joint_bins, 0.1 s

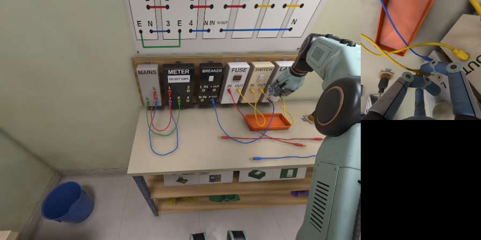R joints 27 32 55 7 65 -29, 609 -288 125, 27 -11 -96, 96 3 26, 18, tips 0 28 102, 11 2 131, -11 2 131. Torso joints 106. Base. Camera 75 205 535, 70 -4 -72, -6 -100 0

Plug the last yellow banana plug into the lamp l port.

128 125 133 130 122 128 6 128 128 128 128 128 128 128 128 128 128 128 128 128
